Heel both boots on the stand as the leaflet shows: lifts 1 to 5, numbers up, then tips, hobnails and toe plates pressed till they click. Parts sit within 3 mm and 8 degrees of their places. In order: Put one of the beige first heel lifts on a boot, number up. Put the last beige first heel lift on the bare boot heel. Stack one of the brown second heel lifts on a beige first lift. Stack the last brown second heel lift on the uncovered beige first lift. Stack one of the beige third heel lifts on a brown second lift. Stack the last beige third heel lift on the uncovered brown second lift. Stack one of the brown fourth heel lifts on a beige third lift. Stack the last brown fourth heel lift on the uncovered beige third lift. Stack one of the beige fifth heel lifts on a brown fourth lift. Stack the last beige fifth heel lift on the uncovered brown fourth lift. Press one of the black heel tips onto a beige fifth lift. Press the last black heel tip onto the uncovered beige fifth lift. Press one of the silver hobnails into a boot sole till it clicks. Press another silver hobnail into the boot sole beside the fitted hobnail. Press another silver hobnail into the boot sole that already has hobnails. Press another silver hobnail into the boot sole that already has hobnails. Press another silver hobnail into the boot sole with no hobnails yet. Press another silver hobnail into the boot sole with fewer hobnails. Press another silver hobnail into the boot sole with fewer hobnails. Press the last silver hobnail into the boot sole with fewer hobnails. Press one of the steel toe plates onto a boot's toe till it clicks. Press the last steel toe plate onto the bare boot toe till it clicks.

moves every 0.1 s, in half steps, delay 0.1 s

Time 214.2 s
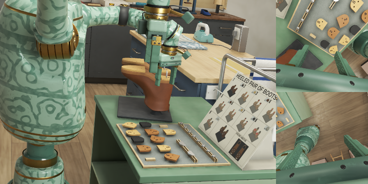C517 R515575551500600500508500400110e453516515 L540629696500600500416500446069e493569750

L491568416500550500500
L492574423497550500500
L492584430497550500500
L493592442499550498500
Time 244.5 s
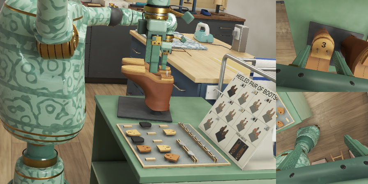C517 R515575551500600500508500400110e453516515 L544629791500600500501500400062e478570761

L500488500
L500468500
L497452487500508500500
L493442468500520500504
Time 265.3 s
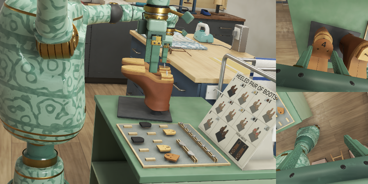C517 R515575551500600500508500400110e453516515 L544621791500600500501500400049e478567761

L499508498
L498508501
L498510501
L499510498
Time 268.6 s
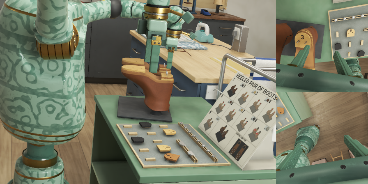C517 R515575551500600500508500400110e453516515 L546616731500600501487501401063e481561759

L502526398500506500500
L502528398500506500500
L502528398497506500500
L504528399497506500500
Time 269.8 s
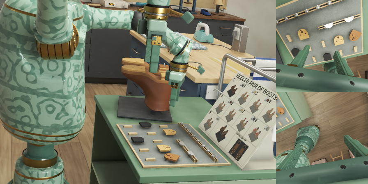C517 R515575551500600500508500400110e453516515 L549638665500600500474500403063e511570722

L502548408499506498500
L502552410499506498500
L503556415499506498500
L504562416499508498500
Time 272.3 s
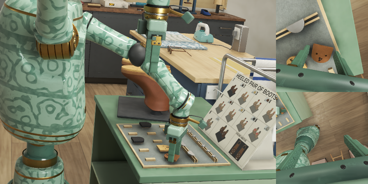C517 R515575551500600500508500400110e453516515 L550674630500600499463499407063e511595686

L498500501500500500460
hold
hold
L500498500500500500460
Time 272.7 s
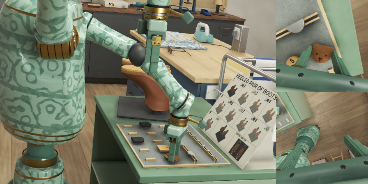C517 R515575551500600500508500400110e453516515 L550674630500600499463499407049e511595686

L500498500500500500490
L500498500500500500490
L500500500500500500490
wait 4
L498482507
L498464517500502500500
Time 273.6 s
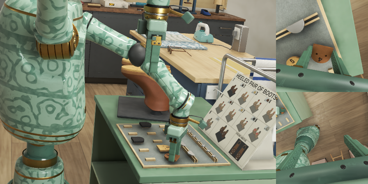C517 R515575551500600500508500400110e453516515 L550674630500600499463499407049e512594687

L499452538500512500500e515462549
L497446558501524502500
L497442575501534502500
L497438585500544503500
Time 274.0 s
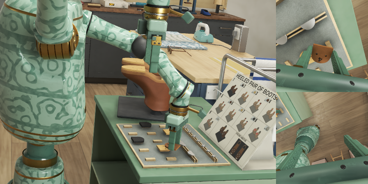C517 R515575551500600500508500400110e453516515 L549663639501600500452500412049e514586702

L496438594500556503500
L494438595501562502500
L496442594501564502500
L497442595501564502500
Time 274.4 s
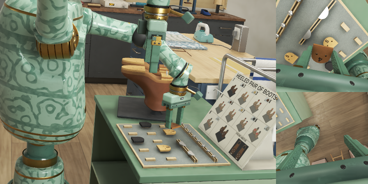C517 R515575551500600500508500400110e453516515 L549650659501600499420500440049e510579722

L497444595501564502500
L496444596500566503500
L496446596500566503500
L496448596501564502500
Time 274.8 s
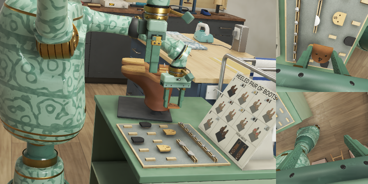C517 R515575551500600500508500400110e453516515 L548637680500600499401500485049e502574739

L497448598501564502500
L496450601500566500500
L496452601500566500500
L496454601501564502500
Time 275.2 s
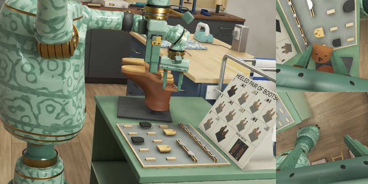C517 R515575551500600500508500400110e453516515 L547627702501600499406501533049e491572752

L495456602500564503500
L495460602498564501500
L496462604500564500500
L496468604500564500500
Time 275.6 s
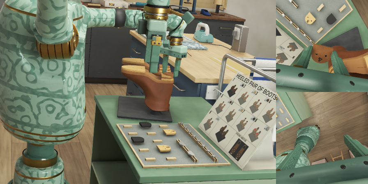C517 R515575551500600500508500400110e453516515 L546617724500600499433501574049e482570759

L496480606500564500500
L496494604500562500500
L497514585500556500500
L497532562500548500500
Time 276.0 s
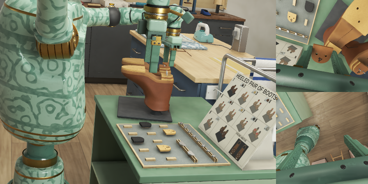C517 R515575551500600500508500400110e453516515 L545614747500600499474501597049e475572763

L497534532502536499500
L498528511502526499500
L500516503500514500500
L500506500500504500500
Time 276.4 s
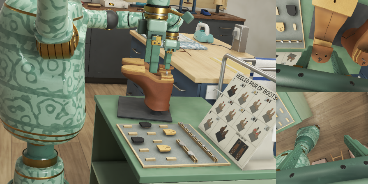C517 R515575551500600500508500400110e453516515 L545621753499600500499500600049e474576763

hold
L499498498
hold
L497500500
L496504501499498498500
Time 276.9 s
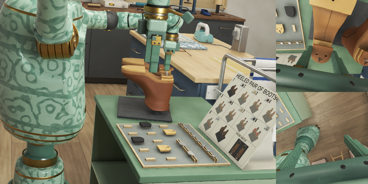C517 R515575551500600500508500400110e453516515 L545621753500600500499500600049e474576763

L497508500
L497510500
L499510498
L500510500
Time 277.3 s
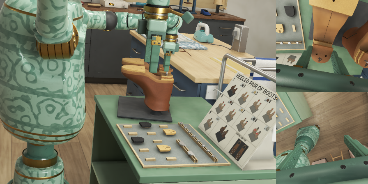C517 R515575551500600500508500400110e453516515 L544623753500600499498501600049e473577764

L500510500
L500510500
L499510498
L499510498
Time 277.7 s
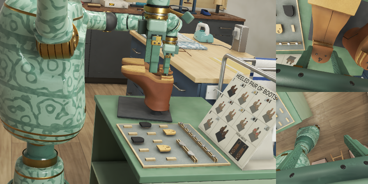C517 R515575551500600500508500400110e453516515 L545626753500600499498501600049e473578764

L498510501
L498508501
hold
hold
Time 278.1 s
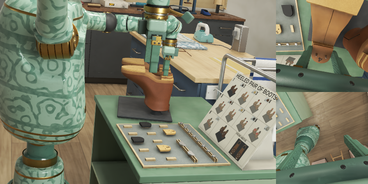C517 R515575551500600500508500400110e453516515 L544628753500600499498501600049e473578764

hold
L500500500500500500511
hold
hold
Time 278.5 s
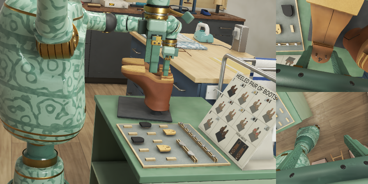C517 R515575551500600500508500400110e453516515 L544628753500600499498501600060e473578764

hold
L499496498
L499482498
L500464497
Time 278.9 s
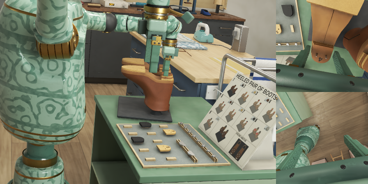C517 R515575551500600500508500400110e453516515 L544626753500600499498501600060e473578764

L502454476502498499500
L504454446500496500500
L507468417501494502500
L508486398501492502500
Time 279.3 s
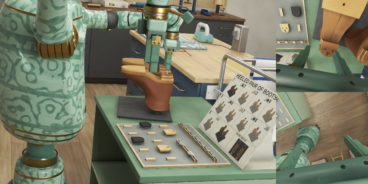C517 R515575551500600500508500400110e453516515 L545617742500600500495500600060e477575762

L509504393500492500500
L509516393500492500500
L508530396500492500500
L508546401498494501500e543514464
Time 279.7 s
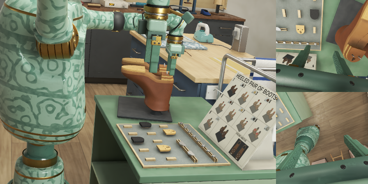C517 R515575551500600500508500400110e453516515 L548621719500600501489499599060e486576756

L508562408497494500500e538524464
L506570420499492498500e532538463
L503582432499492498500
L503592445500492500500
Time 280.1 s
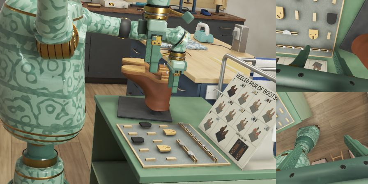C517 R515575551500600500508500400110e453516515 L549636701500600500484500599060e494583747

L503600458500492500500
L501604469499494498500
L499594483500494497500
L500578493500492497500
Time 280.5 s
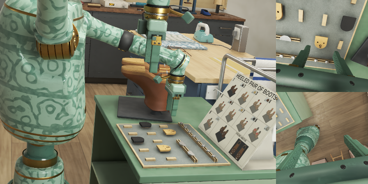C517 R515575551500600500508500400110e453516515 L550658693500600500478500598060e496595740

L499558498499492498500
L498538501499494498500
L500518503
hold
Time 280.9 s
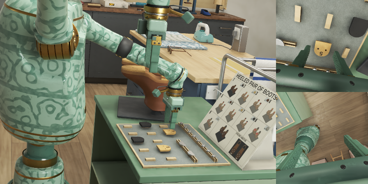C517 R515575551500600500508500400110e452516515 L550667693500600500474500597060e494600738

hold
hold
L498510501
L497522502501498502500
L498526501
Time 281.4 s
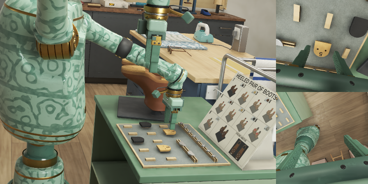C517 R515575551500600500508500400110e453516515 L550669693500600500474500596060e494601738

L498524501
L498518501
L500512500
hold
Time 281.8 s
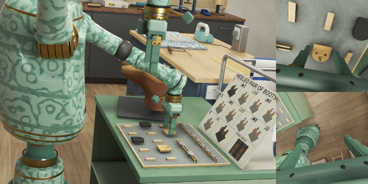C517 R515575551500600500508500400110e453516515 L550673693500600500473500596060e494603736

hold
L499500498499500498460
L498500501500500500460
L498500501500500500460
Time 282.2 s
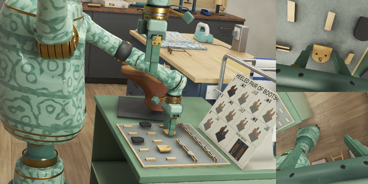C517 R515575551500600500508500400110e453516515 L550674693500600500473500596046e494603736

L500500500500500500490
L499500498500500500490
L499500498500500500490
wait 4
L500482500
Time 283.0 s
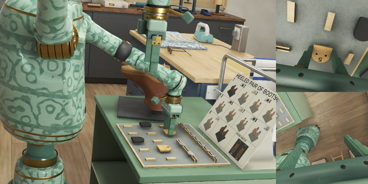C517 R515575551500600500508500400110e453516515 L550674693500600500473500596046e494603736

L501460502
L501438504500502500500
L499422506500504500500
L498408511500504500500
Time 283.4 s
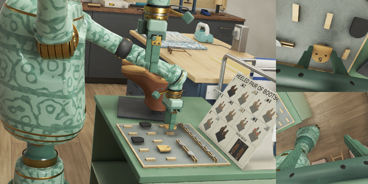C517 R515575551500600500508500400110e453516515 L550664694500600500474500597046e494597740

L500400520501504502500
L499398528500506503500
L498400537498506501500
L499406548500506500500
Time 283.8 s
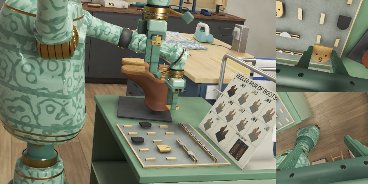C517 R515575551500600500508500400110e453516515 L549643698501600500478500598046e493586747

L498410557501506502500
L498418567
L497426575501504502500
L496436586500506500500
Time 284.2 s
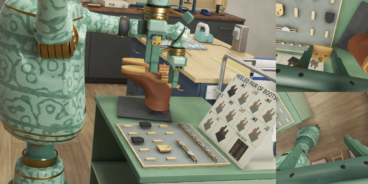C517 R515575551500600500508500400110e453516515 L549624712501600500481500598046e489576754

L495448592498506501500
L494458598500506500500
L495468599501506502500
L495476602501506502500
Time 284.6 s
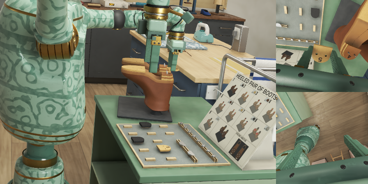C517 R515575551500600500508500400110e452516515 L548613732500600500486500599046e481572760

L495484605502506499500
L495494605502504499500
L493500606500504500500
L495506605500506500500
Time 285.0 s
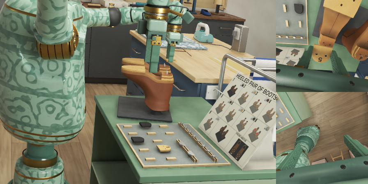C517 R515575551500600500508500400110e452516515 L546611755500600499490501600046e476572763

L495512605502506499500
L495520602502506499500
L495526599502506499500
L496530584
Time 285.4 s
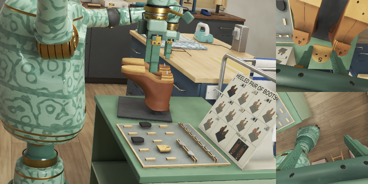C517 R515575551500600500508500400110e452516515 L545614778500600498495502600046e477574762

L497530565504504499500
L499526541504506499500
L499520521
L500512510502502499500
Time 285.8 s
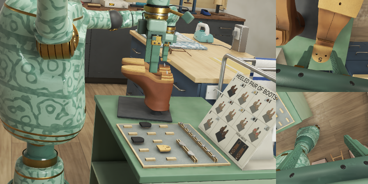C517 R515575551500600500508500400110e452516515 L544620790500600500499500600046e479575761

hold
hold
hold
hold
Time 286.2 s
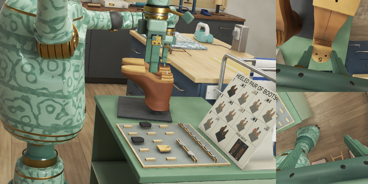C517 R515575551500600500508500400110e453516515 L545621791500600500499500600046e479575760

hold
hold
L502500499
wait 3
L497500500
L497502500
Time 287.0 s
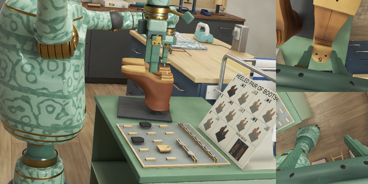C517 R515575551500600500508500400110e453516515 L545621791500600500499500600046e479576760

L497506500
L497508500
L498508501
L498510501
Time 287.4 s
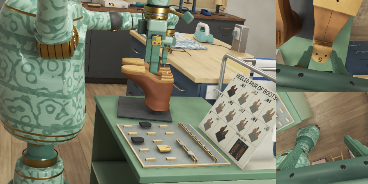C517 R515575551500600500508500400110e453516515 L544623791500600500499500600046e479576761

L500510500
L500512500
L500512500
L500508500
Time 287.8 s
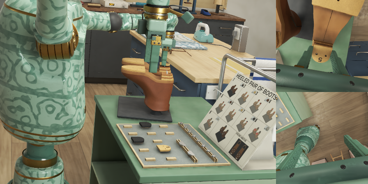C517 R515575551500600500508500400110e453516515 L544625791501600500499500600046e479577761

hold
hold
L500500500498500501510
hold
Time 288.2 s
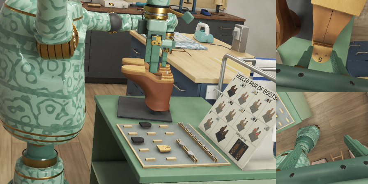C517 R515575551500600500508500400110e453516515 L544626791500600500499500600046e479577760

hold
hold
L499494498
L499478498e497484502
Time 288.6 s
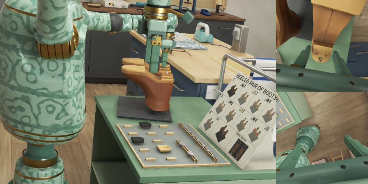C517 R515575551500600500508500400110e453516515 L544626791500600500499500600056e479577760

L500462493500496500500
L500452470500486500500
L498452444500474500504
L498462418500462500500
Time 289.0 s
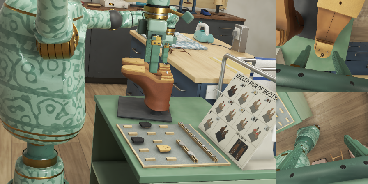C517 R515575551500600500508500400110e453516515 L545618786500600500492500600056e476573762

L496478400500452500500
L496492392500442500500
L495498391498434501500
L495504391498432501500
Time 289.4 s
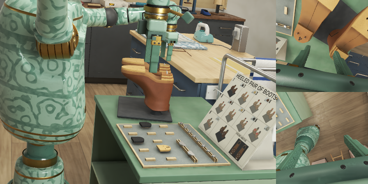C517 R515575551500600500508500400110e453516515 L544614765501600501455500589060e472572765

L496508390498432501500
L497512391498432501500
L496514390498432501500
L497516391500432500500
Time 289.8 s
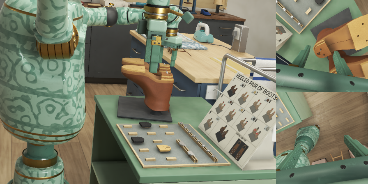C517 R515575551500600500508500400110e453516515 L543616741500600501416500555060e476571763

L497520391500432500500
L496524390500432500500e541490474
L496526392500434500500
L497526397499434498500
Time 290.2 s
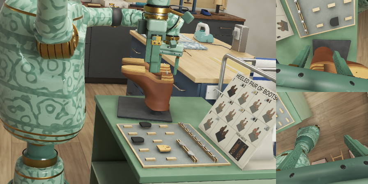C517 R515575551500600500508500400110e453516515 L543621717500600501400500507060e485569757

L497530397499432498500
L498532396500432500500
L497534397500434500500
L496538400499434498500
